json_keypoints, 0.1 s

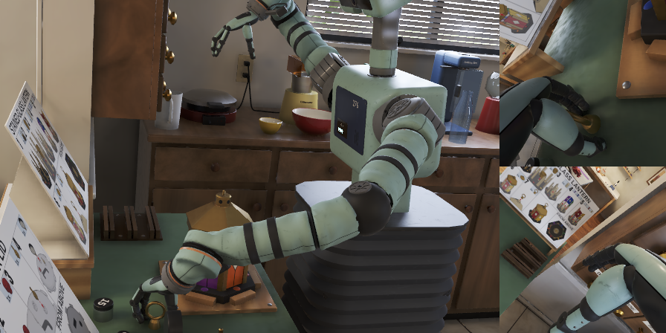R 346 -226 448, 0 0 -100, 100 0 0, 81, tips 13 -10 103, 18 89 104, 3 90 105. L 577 338 12, 1 0 -100, -72 70 0, 41, tips 13 -12 105, 18 -65 105, 4 -66 105. Base. Camera 711 1343 649, -26 -92 -30, -97 24 11
{"right": {"points": [346.0, -226.4, 568.0, 295.7, -226.4, 448.0, 396.3, -226.4, 448.0], "thumb": [12.6, -10.4, 103.3], "index": [17.8, 89.0, 104.3], "middle": [3.4, 89.6, 105.3]}, "left": {"points": [576.8, 337.8, 132.2, 555.5, 359.1, 12.1, 599.4, 316.7, 12.3], "thumb": [12.6, -11.7, 104.7], "index": [17.8, -64.8, 105.1], "middle": [3.6, -65.9, 105.3]}, "base": [0.0, 0.0, 0.000]}

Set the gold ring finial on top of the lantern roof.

{"right": {"points": [346.0, -226.2, 568.0, 295.7, -226.2, 448.0, 396.3, -226.2, 448.0], "thumb": [12.6, -10.3, 103.3]}, "left": {"points": [576.8, 337.9, 131.9, 558.3, 356.5, 11.8, 596.4, 319.6, 12.0], "thumb": [12.7, -14.9, 104.7], "index": [17.9, -60.9, 105.1], "middle": [3.6, -60.8, 105.3]}, "base": [-0.1, 0.1, 0.000]}
